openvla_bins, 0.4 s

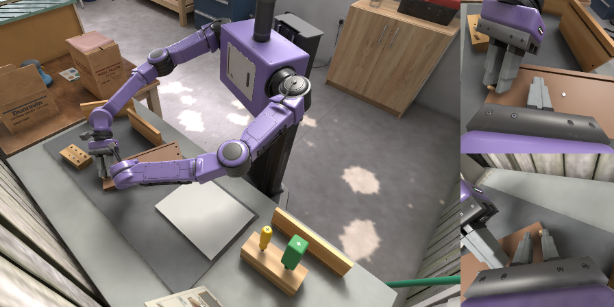R -461 74 1010, 11 99 -7, -99 12 8, 22. L -391 45 1023, -35 -9 93, 91 -27 31, 0. Base. Camera 1624, 4 -67 -74

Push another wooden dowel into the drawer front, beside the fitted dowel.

122 118 114 125 125 133 60 127 128 122 128 126 128 0 128 128 128
